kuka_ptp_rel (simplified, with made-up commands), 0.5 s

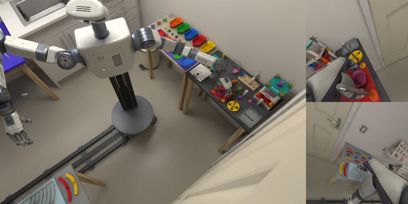R joints 41 123 -41 119 109 -46 8, 390 -488 405, 0 0 -100, 100 0 0, 96, tips 15 -12 123, 21 106 124, 4 106 125, -13 107 122, -28 104 102. L joints -21 42 43 75 63 -55 -20, 336 694 43, 5 -11 -99, -90 -43 0, 58, tips 15 -10 124, 24 -83 125, 6 -83 125, -10 -40 64, -21 -39 58. Torso joints 791. Base. Camera 891 60 1276, -46 9 -88, 30 95 -6

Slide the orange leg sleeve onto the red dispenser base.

L: PTP_REL {A1 -2.94, A2 1.83, A3 3.59, A4 5.57, A5 -0.04, A6 -4.31, A7 4.48}
L: SET_ring({ring_x 0.0, ring_y 0.1, ring_z 2.6})
L: SET_little({little_x -0.3, little_y 0.1, little_z 1.5})
